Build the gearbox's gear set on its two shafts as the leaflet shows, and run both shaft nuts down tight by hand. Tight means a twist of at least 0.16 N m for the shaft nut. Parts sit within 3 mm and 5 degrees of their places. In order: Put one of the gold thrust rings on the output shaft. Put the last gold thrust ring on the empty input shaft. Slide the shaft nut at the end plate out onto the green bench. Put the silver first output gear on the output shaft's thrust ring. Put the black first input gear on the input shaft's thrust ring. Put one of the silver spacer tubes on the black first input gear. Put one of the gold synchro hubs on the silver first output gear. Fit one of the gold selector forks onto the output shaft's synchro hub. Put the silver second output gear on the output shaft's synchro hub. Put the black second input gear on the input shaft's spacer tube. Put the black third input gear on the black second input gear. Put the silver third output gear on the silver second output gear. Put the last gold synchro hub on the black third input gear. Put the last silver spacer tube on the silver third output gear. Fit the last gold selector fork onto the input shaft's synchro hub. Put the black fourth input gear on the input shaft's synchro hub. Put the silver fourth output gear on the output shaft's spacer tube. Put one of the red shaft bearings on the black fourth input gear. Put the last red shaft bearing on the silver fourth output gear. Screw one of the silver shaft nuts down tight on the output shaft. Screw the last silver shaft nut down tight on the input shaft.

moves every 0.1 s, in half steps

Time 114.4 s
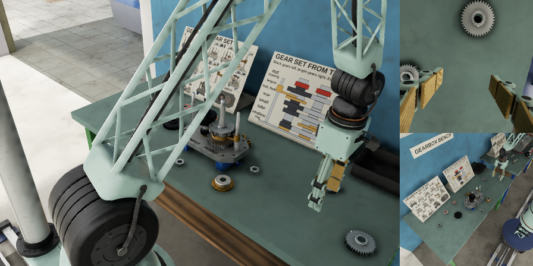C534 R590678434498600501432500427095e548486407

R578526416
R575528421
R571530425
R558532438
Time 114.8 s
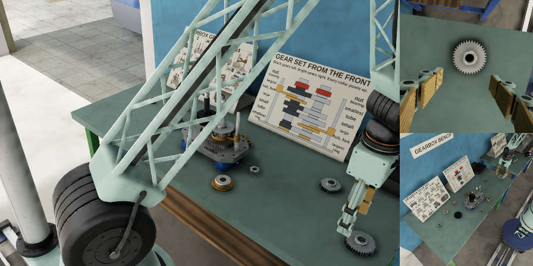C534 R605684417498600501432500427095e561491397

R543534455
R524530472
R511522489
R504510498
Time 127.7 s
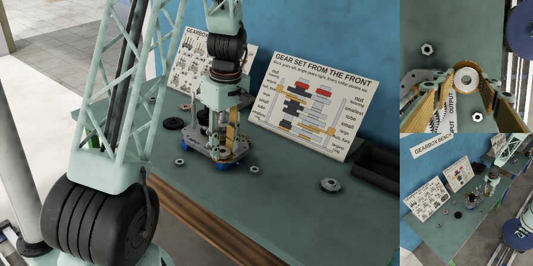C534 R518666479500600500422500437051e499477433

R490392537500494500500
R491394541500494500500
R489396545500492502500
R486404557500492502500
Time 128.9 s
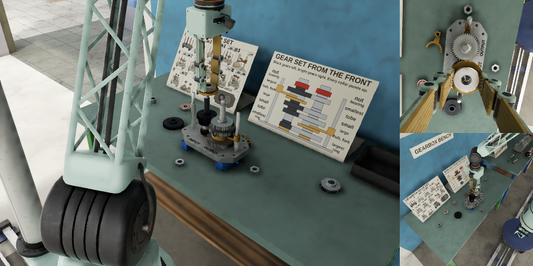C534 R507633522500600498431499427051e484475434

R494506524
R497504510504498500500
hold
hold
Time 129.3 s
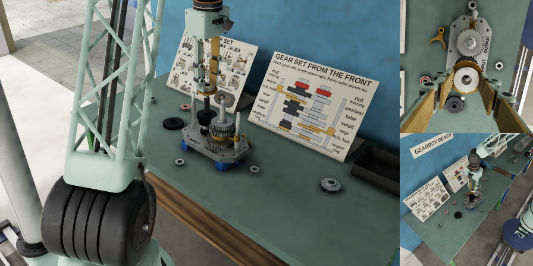C534 R507634525500600500432500427051e484476436

hold
R500510500
R500524500
R500532500
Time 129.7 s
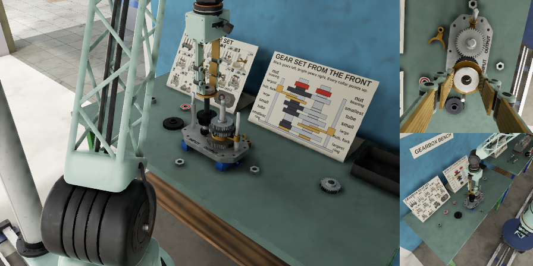C534 R507638525500600500432500427051e484476437

R500532500
R500540500
R500548500
R500556500
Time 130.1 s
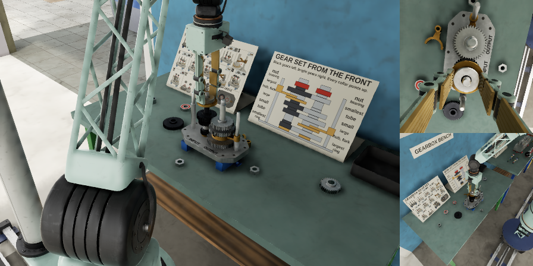C534 R507647524500600500432500427051e486480442

R500552502
R500540502
R500522502
R500506502
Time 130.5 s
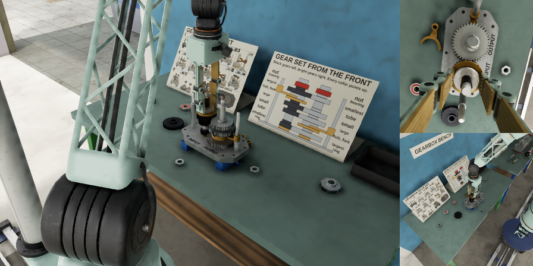C534 R507655525500600500432500427051e487484447

hold
hold
R500500500500500500515
R500500500500500500513
hold
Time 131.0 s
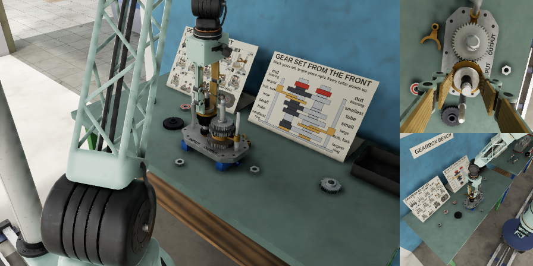C534 R507655525500600500432500427060e487484447

hold
hold
hold
R500480502
R497458508
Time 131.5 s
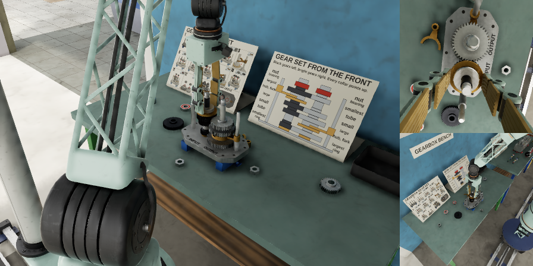C534 R507654525500600500432500427064e487483446

R484438523
R469436544
R452450567
R442472584498500500486
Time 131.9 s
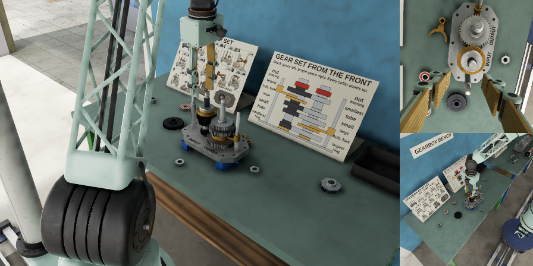C534 R501641533501600500432501427064e482481444

R436498595
R436512595
R436524593502500502500
R438536588
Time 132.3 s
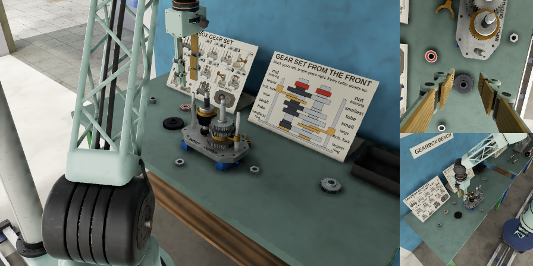C534 R488642553501600498432499427050e475491458

R440546586
R442554584
R443560582
R445562580
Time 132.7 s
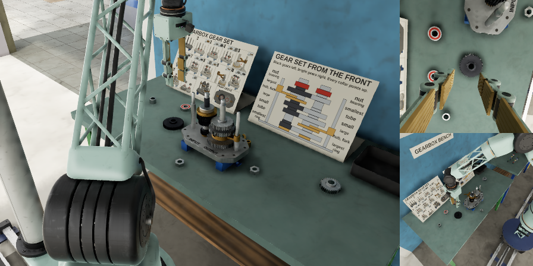C534 R476652570501600498432499427050e469505472

R445562580
R445562580
R443564582
R443564580
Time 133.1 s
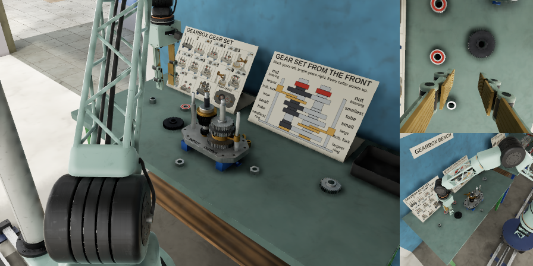C534 R464665587500600498432498427050e463522486

R445564580
R445562578
R447564578
R453564569
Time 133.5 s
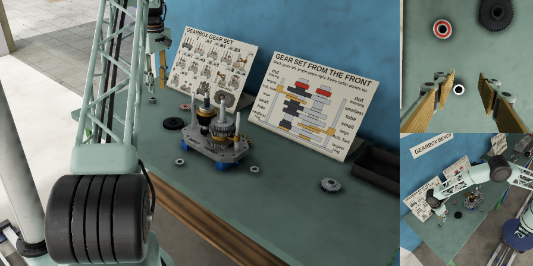C534 R453677603500600497432498427050e457543498

R464558555
R475552540
R484540523
R491528511
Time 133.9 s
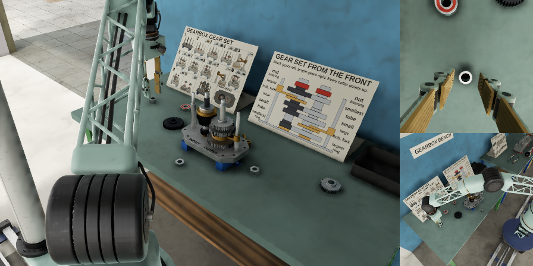C534 R447688612500600498432499427050e453559504

hold
R500504500
hold
hold
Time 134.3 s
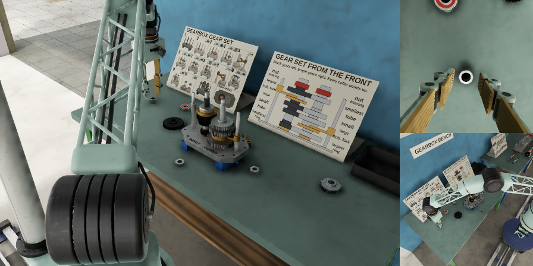C534 R447689612500600500432500427050e453558504

R500518502
R500534500
R500540500
R500526500
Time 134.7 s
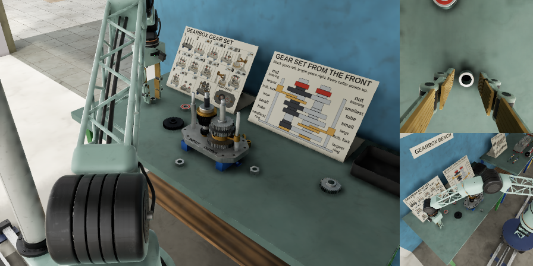C534 R447694612500600499432500427050e453562505

R500512500
hold
hold
R500500500500500500469
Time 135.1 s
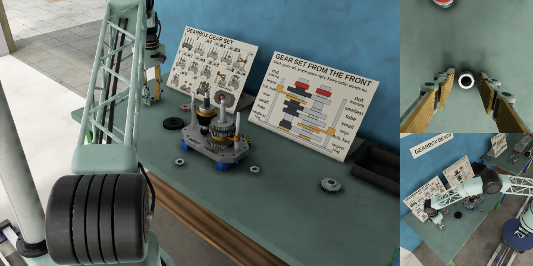C534 R447696612500600500432500427050e453562505

hold
hold
hold
hold
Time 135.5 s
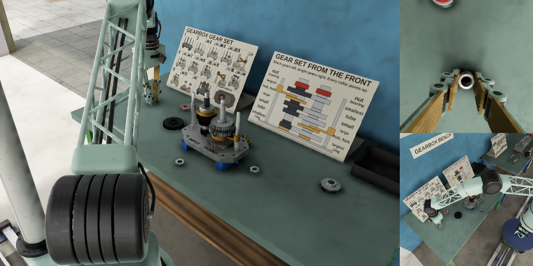C534 R447696612500600500432500427028e453562505

hold
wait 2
R502478498
R507456491
R520432473
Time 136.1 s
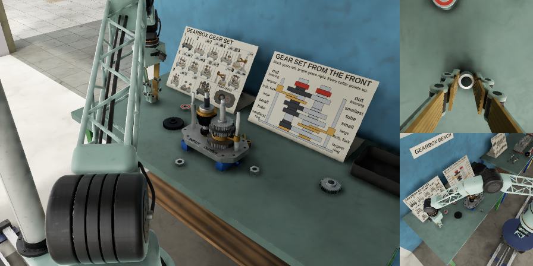C534 R447692611500600500432500427028e453559504

R533426456500500500500
R544424437
R553430428
R559438422
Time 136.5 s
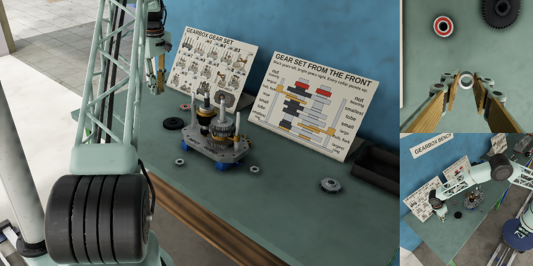C534 R456677599500600503432502427028e459536494

R559440420
R559440420
R561442420
R561442420
